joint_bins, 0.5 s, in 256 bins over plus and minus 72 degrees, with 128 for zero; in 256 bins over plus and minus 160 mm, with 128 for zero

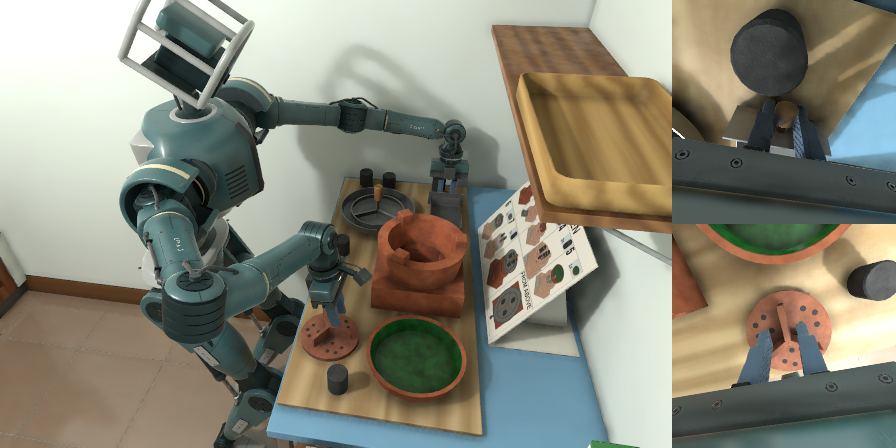R joints 105 58 -115 129 -102 73 -101, 380 -221 95, 17 -2 -98, -10 -99 0, 28. L joints 76 30 -76 29 -90 83 -93, 616 355 29, 0 -20 -98, 100 0 0, 21. Torso joints 385. Base. Camera 509 -900 876, -15 78 -61, 98 17 -2

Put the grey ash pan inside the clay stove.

128 128 128 128 128 128 128 66 131 133 128 137 128 132 135 1 128 128 128 128
